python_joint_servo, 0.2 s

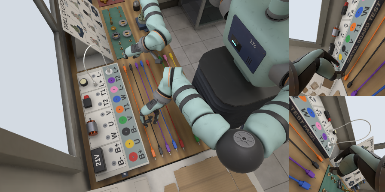R joints 87 59 -80 125 86 -130 131, 507 -205 90, 6 -42 -91, 98 -12 12, 10, tips 13 23 104, 13 56 105, 5 36 62. L joints 104 44 -94 113 93 -120 128, 520 125 88, 3 46 -89, -100 -3 -5, 11, tips 13 -23 104, 12 -56 105, 5 -36 62. Torso joints 181. Base. Camera 589 328 746, -11 -44 -89, -95 30 -3
right.servo_j([1.522, 1.031, -1.389, 2.181, 1.507, -2.268, 2.289])
right.gripper.move(0.010)
right.move_thumb(0.013, 0.023, 0.104)
right.move_index(0.013, 0.056, 0.105)
right.move_middle(0.005, 0.036, 0.062)
left.servo_j([1.814, 0.775, -1.639, 1.978, 1.617, -2.089, 2.238])
left.gripper.move(0.011)
left.move_thumb(0.013, -0.023, 0.104)
left.move_index(0.012, -0.056, 0.105)
left.move_middle(0.005, -0.036, 0.062)
torso.move(0.181)
base.move(0.000, 0.000, 0.000)

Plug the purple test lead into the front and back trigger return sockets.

right.servo_j([1.545, 0.966, -1.471, 2.159, 1.569, -2.372, 2.304])
left.servo_j([1.816, 0.785, -1.689, 2.006, 1.637, -2.130, 2.254])
left.move_middle(0.005, -0.037, 0.062)
base.move(0.000, 0.000, -0.001)
